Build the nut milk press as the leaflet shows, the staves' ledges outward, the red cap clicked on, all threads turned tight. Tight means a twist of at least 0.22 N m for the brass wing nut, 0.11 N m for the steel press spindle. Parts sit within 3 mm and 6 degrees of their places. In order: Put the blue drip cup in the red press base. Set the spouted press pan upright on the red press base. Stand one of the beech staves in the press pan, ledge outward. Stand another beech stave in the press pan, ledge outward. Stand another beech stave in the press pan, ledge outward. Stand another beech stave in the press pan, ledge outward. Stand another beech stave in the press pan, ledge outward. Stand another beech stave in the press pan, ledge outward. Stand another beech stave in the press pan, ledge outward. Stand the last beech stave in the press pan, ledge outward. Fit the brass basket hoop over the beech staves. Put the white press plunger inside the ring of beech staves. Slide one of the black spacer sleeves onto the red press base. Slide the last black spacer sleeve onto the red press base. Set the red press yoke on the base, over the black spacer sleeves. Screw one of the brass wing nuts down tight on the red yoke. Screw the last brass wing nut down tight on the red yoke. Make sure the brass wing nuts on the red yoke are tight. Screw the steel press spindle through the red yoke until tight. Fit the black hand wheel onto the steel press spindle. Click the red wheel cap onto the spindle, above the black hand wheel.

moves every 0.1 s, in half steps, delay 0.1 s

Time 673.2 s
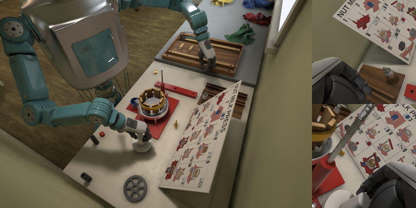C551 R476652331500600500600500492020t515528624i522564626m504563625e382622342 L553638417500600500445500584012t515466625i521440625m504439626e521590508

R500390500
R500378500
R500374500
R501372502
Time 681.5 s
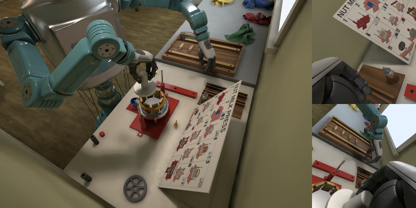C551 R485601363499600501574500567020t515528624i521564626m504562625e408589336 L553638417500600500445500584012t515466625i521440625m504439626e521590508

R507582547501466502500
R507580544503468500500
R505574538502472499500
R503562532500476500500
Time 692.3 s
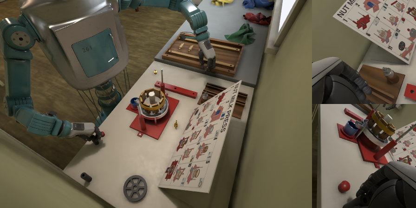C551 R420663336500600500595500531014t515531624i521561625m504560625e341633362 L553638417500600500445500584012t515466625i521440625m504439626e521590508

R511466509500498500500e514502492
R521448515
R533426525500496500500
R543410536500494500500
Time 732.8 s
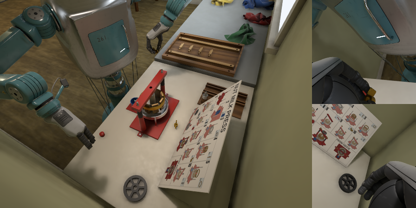C551 R435622314500600500580500440033t515523625i521571625m504571625e347583350 L492620437500600500591500542009t515466624i522442626m504443625e541573510

L513478436500428500500e503480483
L512492432498422501500e502486472
L513498429498420501500e503484463
L514502428498420501500
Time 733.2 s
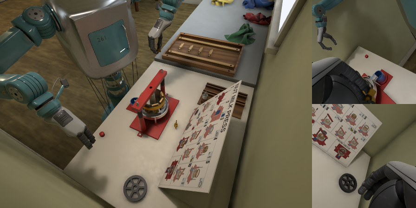C551 R435622314500600500580500440033t515523625i521571625m504571625e347583350 L495613424501600500558499581009t515466624i522442626m504443625e542569506

L514506428500420500500
L514514431500420500500
L513516436499428498500
L510518449499440498500
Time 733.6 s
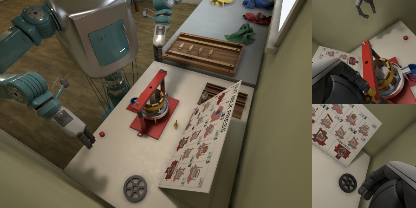C551 R435622314500600500580500440033t515523625i521571625m504571625e347582350 L498614409500600501504499600009t515466624i522442626m504443625e542566492

L509516464499458498500
L505514479499474498500
L503508490500486500500
hold
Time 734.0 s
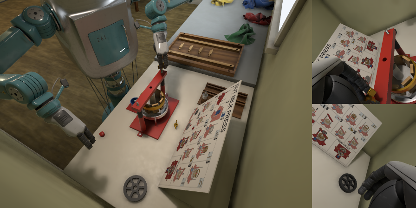C551 R435622314500600500580500440033t515523625i521571625m504571625e347582350 L499617401500600500471500596009t515466624i522442626m504443625e540568481

hold
hold
L500500500497502500500
hold
L500502500496500501500
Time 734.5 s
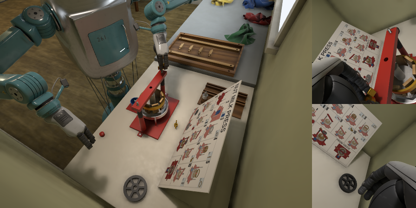C551 R435622314500600500580500440033t515523625i521571625m504571625e347582350 L499618400500600500469500595009t515466624i522442626m504443625e540568480

L498502501493500500500
L500502503493500500500
L501502502493500500500
hold
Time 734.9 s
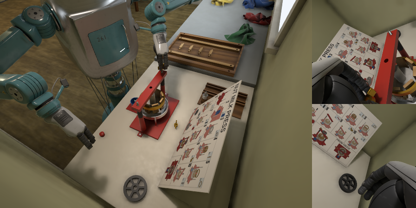C551 R435622314500600500580500440033t515523625i521571625m504571625e347582350 L499618400500600495469504595009t515466624i522442626m504443625e540570482

L500504500
L500508500
L500510500
L500512500
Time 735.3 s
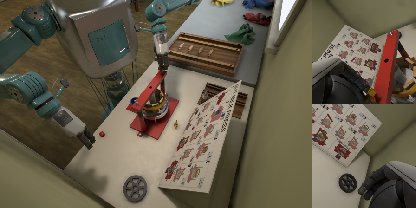C551 R435622314500600500580500440033t515523625i521571625m504571625e347582350 L499619400500600494470506595009t515466624i522442626m504443625e540571483

L500512500
L500512500e500500500
L500512500t503487496i499510496m500503499
hold
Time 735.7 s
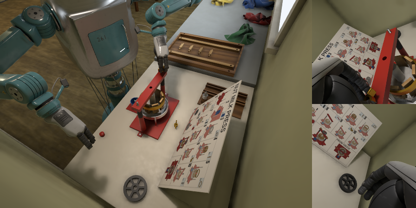C551 R435622314500600500580500440033t515523625i521571625m504571625e347582350 L499622400500600494469506595009t515466624i522442626m504443625e540572483

L500502500
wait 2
Lt502491497i499507497m500502499
L500502497t501497499i500502499m500501499
Lt500501500i500499500m500499500
Lt500501500i500498500m500498500
L497502492504500499500t500501500i500498500m500497500
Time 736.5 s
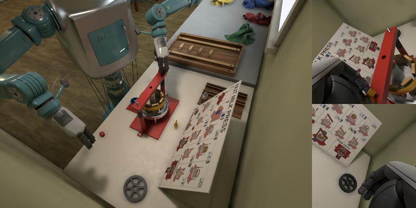C551 R435622314500600500580500440033t515523625i521571625m504571625e347582350 L499623400500600494469506595011t515468624i522441625m504443625e540572483

L496502488507500500500t500502500i500497500m500497500
L497500485509500499500t501505499i500493500m500493500
L501500487507500500500t501510499i500488500m500488500
L516502495t501512499i500488500m500487500
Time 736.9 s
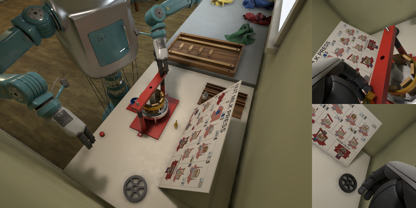C551 R435622314500600500580500440033t515523625i521571625m504571625e347582350 L499623399500600498470502595021t515473625i522437625m504438625e539571479

L531502502t500511499
L536500496t499504500
L533500481t499498500
L518500467t500496501i499500500
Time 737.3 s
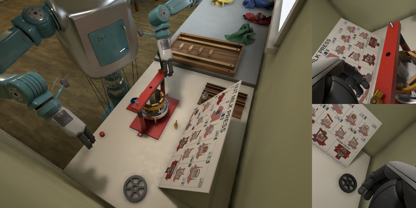C551 R435622314500600500580500440033t515523625i521571625m504571625e347582350 L504623398500600500470500595044t515485624i522426625m504426625e540571481

L505500462t499494500
L487500465t500493500
L473500473t501492500e486494461
L462500485t503492500
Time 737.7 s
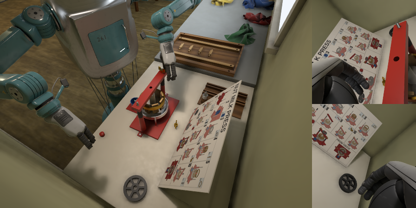C551 R435622314500600500580500440033t515523625i521571625m504571625e347582350 L505623390500600500470500595043t512483624i521426625m504426625e538571474

L460500502
L464502521t505497500
L473502534t505501500
L492504540t504504501
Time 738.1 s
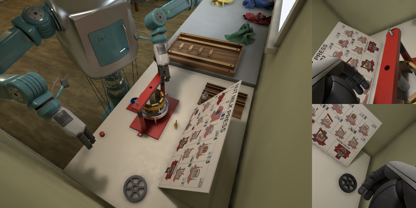C551 R435622314500600500580500440033t515523625i521571625m504571625e347582350 L499623390500600500470500595034t513474624i521426625m504426625e537571472

L511504539t503506501
L527502530t501507501
L536500516t499506500
L538500495t497505500
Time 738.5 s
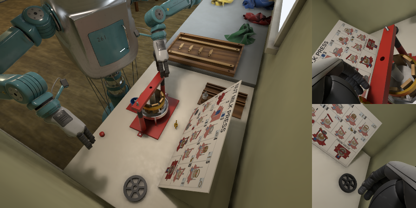C551 R435622314500600500580500440033t515523625i521571625m504571625e346582350 L500623398500600500470500595037t520477625i521426625m504426625e539571479

L535500480t495504500
L523500466t494501500e495492484
L508500460t494497500
L490498463t495495499
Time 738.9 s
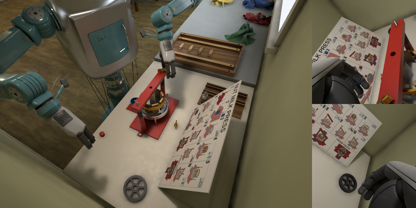C551 R435622314500600500580500440033t515523625i521571625m504571625e347582350 L506624395500600500469500595046t518487625i521426625m504426625e540571480

L473498470t498493499
L462500485t501492499
L458500500t505493500
L461500518t507496501
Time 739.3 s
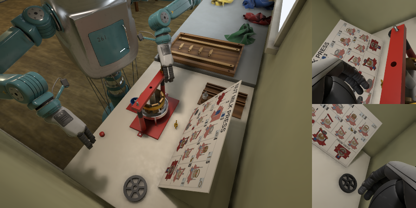C551 R435622314500600500580500440033t515523625i521571625m504571625e347582350 L502623389500600500470500595039t508480623i521426625m504426625e537571472

L472502533t509500501
L492504540t508504501
L511502539t505506501
L526502528t502507501
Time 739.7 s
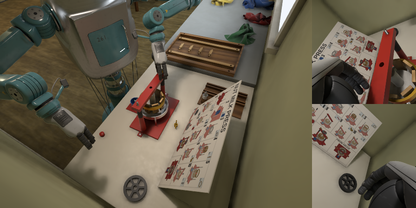C551 R435622314500600500580500440033t515523625i521571625m504571625e347582350 L497623395500600500470500595034t517474624i521426625m504426625e538571475

L535500514t499506501
L538500495t497505500e505492516
L535500480t495504500
L524500468t494501500
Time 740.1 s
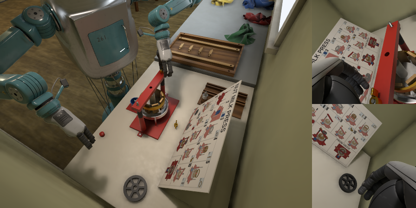C551 R435622314500600500580500440033t515523625i521571625m504571625e347583350 L503624398500600500470500595042t521482625i521426625m504426625e540571481

L508498460t493498500
L489498461t495495499
L473500470t497493499
L462500485t501492499
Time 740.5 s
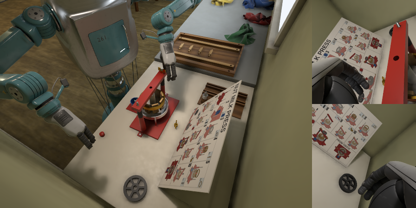C551 R435622314500600500580500440033t515523625i521571625m504571625e347583350 L506624391500600500469500595047t512487625i521426625m504426625e539571476

L458500500t504493500
L461500518500500500500t507496500
L472502533t509499501
L489502540t508504501
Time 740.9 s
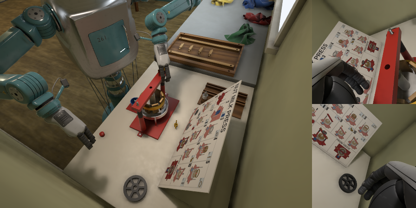C551 R435622314500600500580500440033t515523625i521571625m504571625e347583350 L499623391500600500470500595034t510475623i521426625m504426625e537571472

L509502540t506506501
L526502528t502507501e511494536
L535502514t499507501
L539500496t497506501
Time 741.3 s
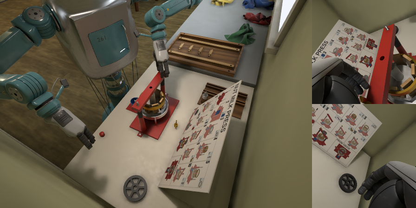C551 R435622314500600500580500440033t515523625i521571625m504571625e347583350 L500624398500600500470500595037t520477624i521426625m504426625e539571478

L536500481t495504500
L524500468t494501500
L508500460t494498500
L489500461t495495500
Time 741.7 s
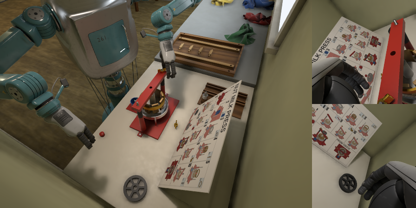C551 R435622314500600500580500440033t515523625i521571625m504571625e347583350 L506624395500600500469500595046t518487625i521426625m504426625e540571480

L473500470t498492499
L462500485t501491499
L458500500t505493500
L461500518t507496500e497494492
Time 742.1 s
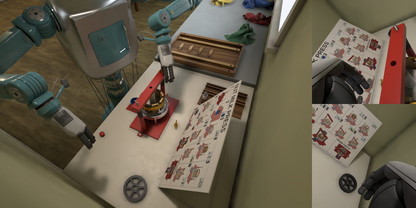C551 R435622314500600500580500440033t515523625i521571625m504571625e347583350 L503624389500600500470500595041t509482624i521426625m504426625e538571473

L472500533t508499501
L491502539t507503501
L509502540t504505501
L526502528t501507501
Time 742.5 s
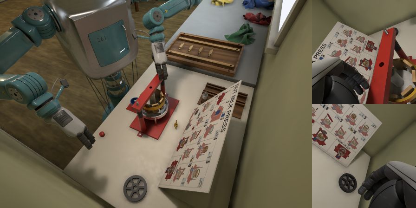C551 R435622314500600500580500440033t515523625i521571625m504571625e347583350 L497623394500600500470500595034t517474624i521426625m504426625e538571474

L536502516t499507501
L539500496t497506500
L535500484t495504500
L517500490t494501499
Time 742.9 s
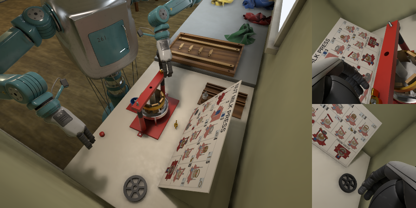C551 R435622314500600500580500440033t515523625i521571625m504571625e347583350 L503624398500600500469500595042t521482625i521426625m504426625e540571481

L498500501t493497499
Lt494496499
L496498501t496496500
Lt498496500
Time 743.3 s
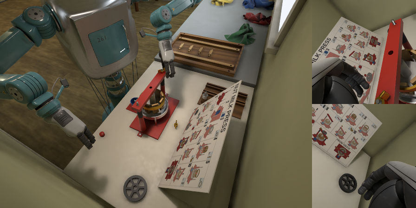C551 R435622314500600500580500440033t515523625i521571625m504571625e347583350 L505624397500600500469500595043t514484624i521426625m504426625e540571481

L500500500
L500500500t500496500
L497500502500496500500t501496500
L491500504500490500500t501496500
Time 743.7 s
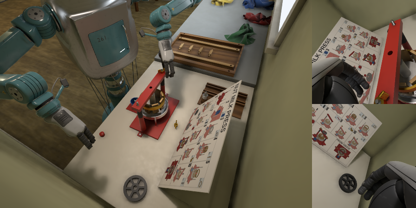C551 R435622314500600500580500440033t515523625i521571625m504571625e347583350 L504624398500600500469500595042t513482624i521426625m504426625e540571481

L483498510500484500500t502496500
L478498514500482500500t502498500
L482498513500484500500t501501500e494492485
L487500509500488500500
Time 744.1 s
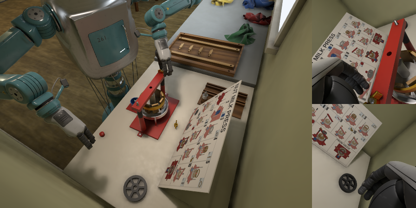C551 R435622314500600500580500440033t515523625i521571625m504571625e347583350 L501623400500600500459500591038t515479624i521426625m504426625e539571478

L494500505
hold
hold
Lt501497500i500503500m500502500
Lt501495500i500505500m500504500
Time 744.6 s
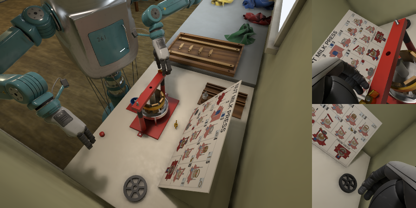C551 R435622314500600500580500440033t515523625i521571625m504571625e347582350 L500623401500600500455500589039t515480624i521426625m504426625e539570477

Lm500504500
Lt500495500i500505500m500504500
Lt500496500i500505500m500504500
Lt500496500i500505500m500504500
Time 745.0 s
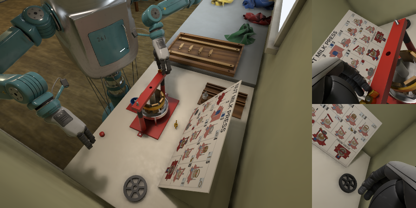C551 R435622314500600500580500440033t515523625i521571625m504571625e347582350 L500623401500600500455500589028t515474624i521432625m504430625e539570477

Lt500496500i500505500m500504500
Lt500496500i500505500m500504500
Lt500496500i500505500m500504500
Lt500496500i500505500m500504500
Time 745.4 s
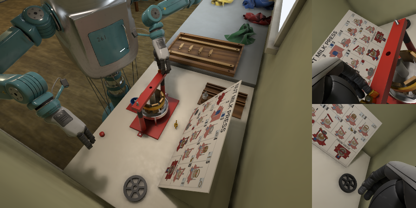C551 R435622314500600500580500440033t515523625i521571625m504571625e347582350 L500623401500600500455500589018t515470625i521438625m504435625e539570477

Lt500495500i500505500m500504500
Lt499500500i500501500m500504501
Lm500504500
Lt500501499i500500499m500505500
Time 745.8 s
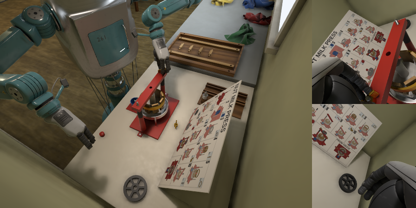C551 R435622314500600500580500440033t515523625i521571625m504571625e347582350 L500623401500600500455500589014t515469625i521440626m504440626e539570477

Lm500506499
Lm500505500
Lt500494499i500504499m500501499
L498500501t501485496i500509497m501503498
Lt502479493i499513495m501505496
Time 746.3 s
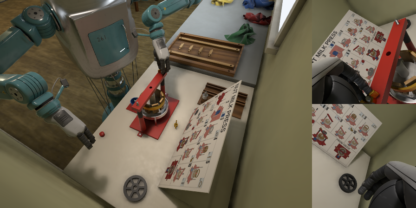C551 R435622314500600500580500440033t515523625i521571625m504571625e347582350 L500623400500600500455500589012t515469624i521440625m504445626e539570477

Li499513495m501506496
Lm500507497
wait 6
L500500500500526500500
L500500500500554500500
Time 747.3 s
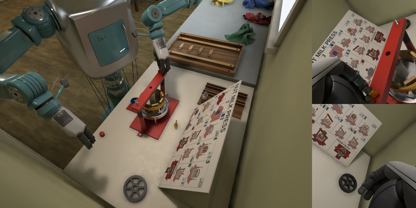C551 R435622314500600500580500440033t515523625i521571625m504571625e347582350 L500624401500600500455500589009t515466624i521441625m504445625e539570477

L500500500500566500500
L497500500500568500500i499514495m501504498
L497500500500568500500
L497500500500568500500t501481493i500515494
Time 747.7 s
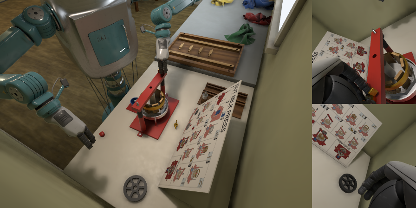C551 R435622314500600500580500440033t515523625i521571625m504571625e347582350 L500624401500600500497500600008t516466624i520440625m504447624e541570485

L497500500500568500500t500478492i500517493m500504498
L496500501500568500500t500476490i500519492m500505497
L496500501502568499500t500474489i499520492
L498500501502568499500
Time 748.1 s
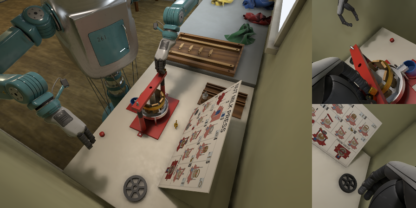C551 R435622314500600500580500440033t515523625i521571625m504571625e347582350 L500624400500600499545501589007t517466624i522441625m504447624e541571487

L497500500501568502500
L496500501500570500500
L497500502502570499500e488510452
L497500502502570499500
